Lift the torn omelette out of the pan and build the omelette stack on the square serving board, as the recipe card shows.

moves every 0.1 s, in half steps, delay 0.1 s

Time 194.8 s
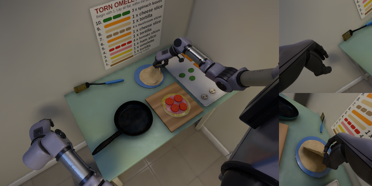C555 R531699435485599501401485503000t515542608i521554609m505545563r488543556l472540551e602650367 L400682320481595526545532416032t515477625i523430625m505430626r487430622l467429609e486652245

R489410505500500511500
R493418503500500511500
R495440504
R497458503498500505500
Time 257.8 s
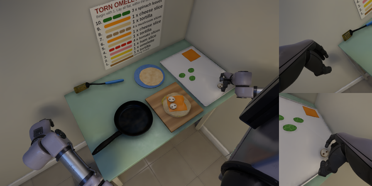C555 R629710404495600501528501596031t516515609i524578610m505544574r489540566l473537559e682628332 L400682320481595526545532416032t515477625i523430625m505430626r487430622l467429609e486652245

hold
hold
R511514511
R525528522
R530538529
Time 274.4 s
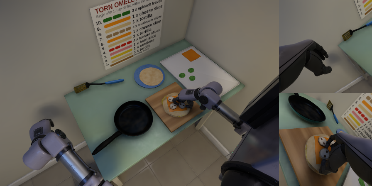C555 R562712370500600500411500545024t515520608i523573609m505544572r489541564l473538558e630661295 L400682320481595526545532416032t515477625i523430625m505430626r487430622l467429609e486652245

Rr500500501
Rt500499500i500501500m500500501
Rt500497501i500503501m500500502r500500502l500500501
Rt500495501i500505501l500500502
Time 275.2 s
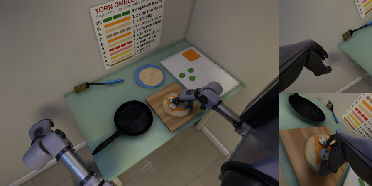C555 R562712370500600500411500545031t515515609i524578611m505544574r489541566l473538560e630661295 L400682320481595526545532416032t515477625i523430625m505430626r487430622l467429609e486652245

R499476507500498500500t501503499i500497499
R497452519500496500500t500507499i499493499
R489452550501488502500t500510499i499491499
R482466580499480503500t500505500i499495500
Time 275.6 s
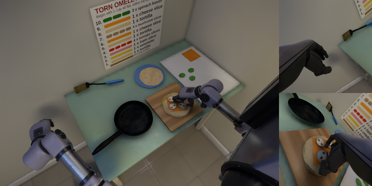C555 R561706373500600500410500543024t515519609i523573610m505544574r489541566l473538560e632663303 L400682320481595526545532416032t515477625i523430625m505430626r487430622l467429609e486652245

R479478598499476503500t500502500i499495500
R477488605501474502500t500501500i499496500
R478500603502474504500
R478504603500476504500t500503500i500498500
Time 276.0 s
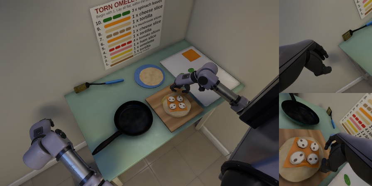C555 R557702391499600500404499528017t515524609i523567610m505544574r489541566l473538560e634663326 L400682320481595526545532416032t515477625i523430625m505430626r487430622l467429609e486652245

R479510604500476504500t500503500
R477516603502476504500t500500499i500498499
R479522598502476504500t501504498i500494498m500500498r500500498l500500498
R481524593501476502500t500502500i500501500m500500501r500499500l500500499
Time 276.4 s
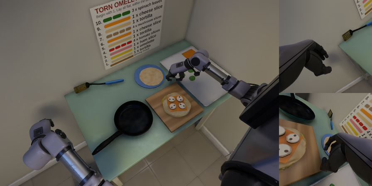C555 R553705413496600499401496510013t515526608i522565609m505544574r489541566l473538560e628659350 L400682320481595526545532416032t515477625i523430625m505430626r487430622l467429609e486652245

R484520574501482502500t500502500i500499500m500499500
R487514551503488501500t499500501i500503501m500500501l500500501
R495510524r500500501
R499504509500498500500
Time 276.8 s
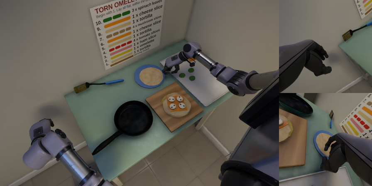C555 R549709429495600499400495495010t515529608i522563609m505543574r489540566l473538559e615653364 L400682321481595526545532416032t515477625i523430625m505430626r487430622l467429609e486652245

R501502502t500499500
hold
hold
R482512508502500499500
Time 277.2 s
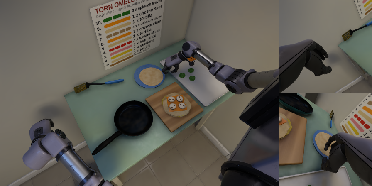C555 R549709431495600499400494494011t515528608i522565609m505544574r489540566l473538559e613652365 L400682320481595526545532416032t515477625i523430625m505430626r487430622l467429609e486652245

R462524518
R447532523
R450536521502502499500
R468534511
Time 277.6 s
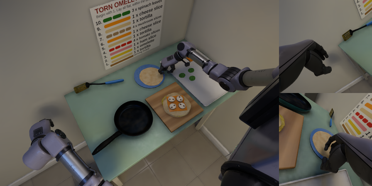C555 R542714434495600499400495494011t515528608i522565609m505544574r489540566l473538559e603649368 L399682320481595526545532416032t515477625i523430625m505430626r487430622l467429609e486652245

R484530503502500499500
R496522500
R498516501
R501508502
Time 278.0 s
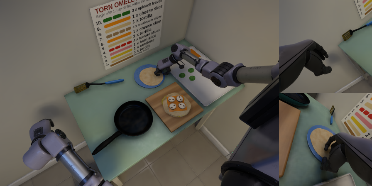C555 R538720435495600500400495495011t515528608i522565609m505544574r489540566l473538559e595646371 L400682320481595526545532416032t515477625i523430625m505430626r487430622l467429609e486652245

hold
hold
Rt500502500i500499500
Rt500505500i499495500
hold
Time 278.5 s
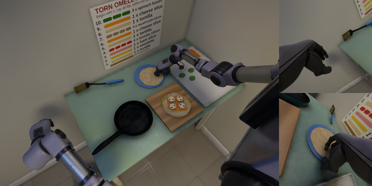C555 R538721435495600500400495495011t515528608i522565609m505544574r489540566l473538559e594645371 L400682320481595526545532416032t515477625i523430625m505430626r487430622l467429609e486652245

Ri499495500
Ri499495500
Rt500502500
Rt500503500i499495500
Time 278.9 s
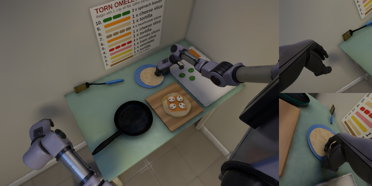C555 R537721435495600500400495495004t515532608i522559609m505544574r489540566l473538559e594645371 L400682320481595526545532416032t515477625i523430625m505430626r487430622l467429609e486652245

Rt500504500i499495500
Rt500504500i499495500
Rt500504500i499496500
Rt500504500i499496500
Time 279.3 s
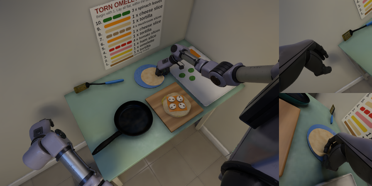C555 R537721435495600500400495495000t515536608i521553609m505544574r489540566l473538559e594645371 L400682320481595526545532416032t515477625i523430625m505430626r487430622l467429609e486652245

Rt500504500i500500501
Rt501500500
Rt501503498i500496498m500500499r500500499
Rt501505497i499494497m500500497r500500497l500500498
Rt501508497i499492496
Rt501507497m500500497r500500497l500500497
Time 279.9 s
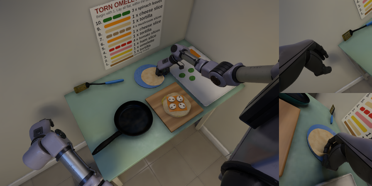C555 R537721435495600500400495495000t515537608i521551609m505544573r489540565l473538559e594645371 L400682320481595526545532416032t515477625i523430625m505430626r487430622l467429609e486652245

Rm500500497r500500497
Rm500500497r500500497l500500498
Rm500500497r500500497l500500498
Rm500500497r500501497l500500498
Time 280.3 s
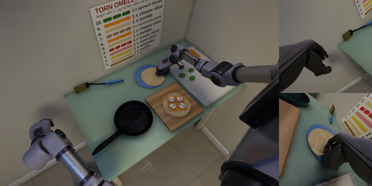C555 R537721435495600500400495495000t515537608i521551609m505544568r489540561l473538556e594645371 L400682320481595526545532416032t515477625i523430625m505430626r487430622l467429609e486652245

R499500498m500500497r500501497l500501498
R495482498m500500497l500501498
R488460498499500503500m500500497r500501498l500501498
R478434499499500507500t502508497m500501498l500501498
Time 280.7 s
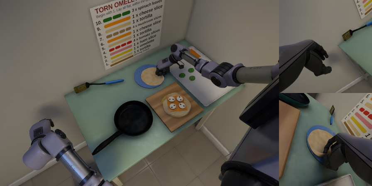C555 R537719435495600500400495495000t515537609i521551610m505544564r488541557l473539553e595646370 L400682320481595526545532416032t515477625i523430625m505430626r487430622l467429609e486652245

R471418499498500512500r500501499
R467406499498500516500r500502499l500501499
R469402498499500518500
R476394499498498516500
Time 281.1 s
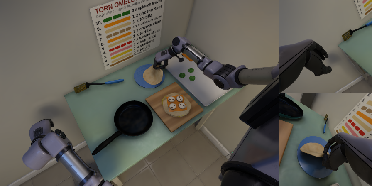C555 R530701435486599500401486495000t515538609i521551610m505545563r488543556l472540551e599648369 L400682320481595526545532416032t515477625i523430625m505430626r487430622l467429609e486652245

R484396503499498513500
R489400505498500512500
R493412503498500510500
R496434502499500507500
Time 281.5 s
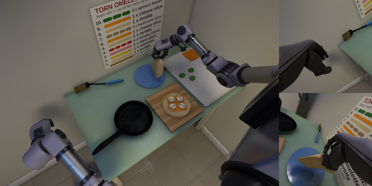C555 R527679435477597499403477495000t515538609i521551610m505545563r488543555l472540551e603647371 L400682320481595526545532416032t515477625i523430625m505430626r487430622l467429609e486652245

R496456502
R498478501499500503500
hold
hold
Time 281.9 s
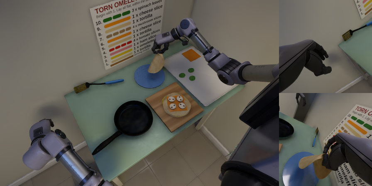C555 R526671436474597499404474495000t515538609i521551610m505545563r488543555l472540551e604645373 L400682320481595526545532416032t515477625i523430625m505430626r487430622l467429609e486652245

hold
hold
hold
hold
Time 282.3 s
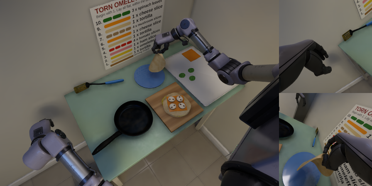C555 R526671436474597499404474495000t515538609i521551610m505545563r488543555l472540551e604645373 L400682320481595526545532416032t515477625i523430625m505430626r487430622l467429609e486652245

hold
hold
hold
hold
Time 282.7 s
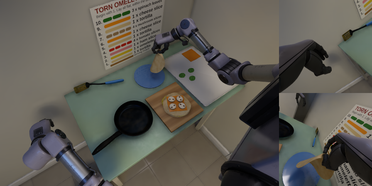C555 R526671436474597499404474495000t515538609i521551610m505545563r488543555l472540551e605645373 L400682320481595526545532416032t515477625i523430625m505430626r487430622l467429609e486652245

hold
hold
R501500482499498498500
R503500462497496499500
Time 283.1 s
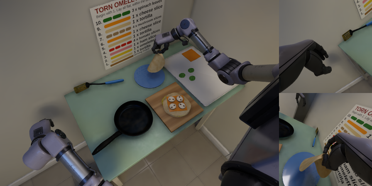C555 R526671435474597499404474495000t515538609i521551610m505545563r488543555l472540551e604645373 L400682320481595526545532416032t515477625i523430625m505430626r487430622l467429609e486652245

R505500441497494499500
R508500427497492499500
R507500410497488499500
R507500399496488500500
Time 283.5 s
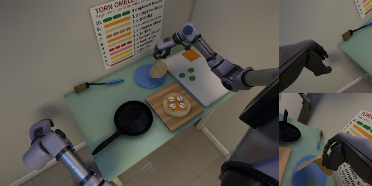C555 R527671421475597496404475490000t515538609i521551610m505545563r488543555l472540551e609650368 L400682320482595526545532416032t515477625i523430625m505430626r487430622l467429609e486652245

R509498394496488500500
R510498391496488500500
R509500389495486498500
R508500390495486498500
